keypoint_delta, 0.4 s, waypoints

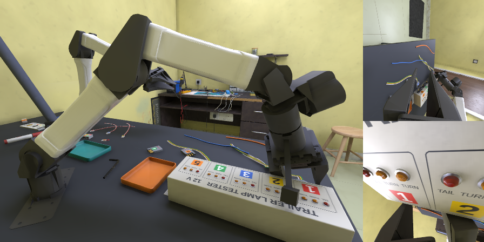R 256 248 314, 48 84 23, -84 36 41, 49. L -40 73 761, 81 52 -28, 39 -82 -41, 25. Camera 279, -1 30 96, 100 2 0

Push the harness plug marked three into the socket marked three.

R497493500503500499495502503 L500500500500500500500500500
